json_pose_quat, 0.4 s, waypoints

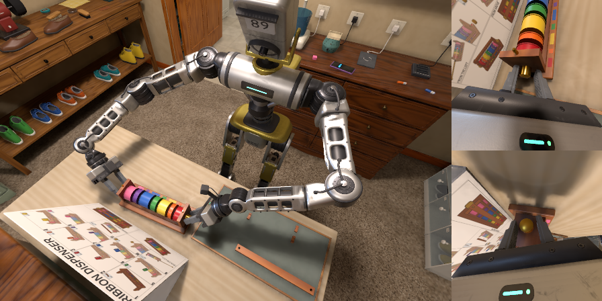R 548 -336 46, 19 73 -66, -93 -9 -37, 38. L 518 -42 50, 41 -67 -61, -86 -8 -50, 32. Base. Camera 688 178 799, -53 -27 -81, -47 88 1
{"right": {"position": [0.548, -0.336, 0.046], "rotation": [0.381, -0.720, 0.557, 0.162], "gripper": 0.038}, "left": {"position": [0.518, -0.042, 0.050], "rotation": [0.075, 0.592, -0.675, 0.434], "gripper": 0.032}, "base": [0.000, 0.000, 0.000]}

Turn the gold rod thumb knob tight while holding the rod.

{"right": {"rotation": [0.424, -0.726, 0.530, 0.114]}, "left": {"position": [0.521, -0.042, 0.051], "rotation": [0.144, 0.632, -0.662, 0.378]}}
